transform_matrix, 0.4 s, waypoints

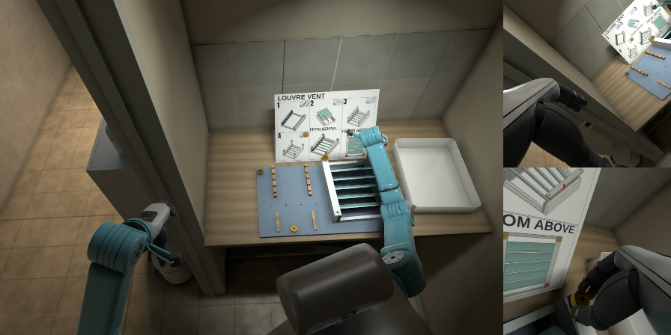R 509 -632 96, 1 1 -100, 10 -100 -1, 19, tips 13 29 124, 21 64 125, 4 63 124. L 434 218 509, 0 0 -100, -82 57 0, 96, tips 15 12 123, 21 -106 124, 4 -106 125. Base. Camera 54 206 1216, 50 -29 -82, -55 -84 -4
right matrix: 0.995 0.097 0.013 0.509 0.097 -0.995 0.010 -0.632 0.014 -0.009 -1.000 0.096; gripper: 0.019; thumb: 0.013 0.029 0.124; index: 0.021 0.064 0.125; middle: 0.004 0.063 0.124
left matrix: -0.573 -0.820 -0.001 0.434 -0.820 0.573 -0.002 0.218 0.002 0.000 -1.000 0.509; gripper: 0.096; thumb: 0.015 0.012 0.123; index: 0.021 -0.106 0.124; middle: 0.004 -0.106 0.125
base: 0.000 0.000 0.000

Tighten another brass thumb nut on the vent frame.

right matrix: 0.942 -0.335 0.004 0.510 -0.335 -0.942 -0.005 -0.632 0.006 0.004 -1.000 0.097; gripper: 0.022; thumb: 0.013 0.028 0.124; index: 0.021 0.065 0.125; middle: 0.004 0.065 0.124
left matrix: -0.571 -0.821 0.002 0.435 -0.821 0.571 0.001 0.217 -0.002 -0.001 -1.000 0.509
